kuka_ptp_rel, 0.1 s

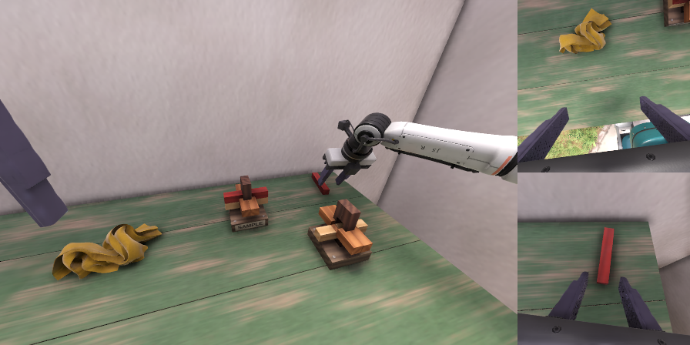R joints 110 62 -106 91 -101 68 43, 606 -405 66, 49 -10 -87, -19 -98 0, 55. L joints 156 43 -116 99 -41 105 -127, 340 220 283, 0 0 -100, 0 -100 0, 128. Torso joints 207. Base. Camera 158 -23 402, 84 -22 -49, -25 -97 0

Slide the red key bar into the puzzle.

R: PTP_REL {A1 -0.46, A2 -0.26, A3 -0.06, A4 -0.52, A5 -0.10, A6 -0.49, A7 -0.12}
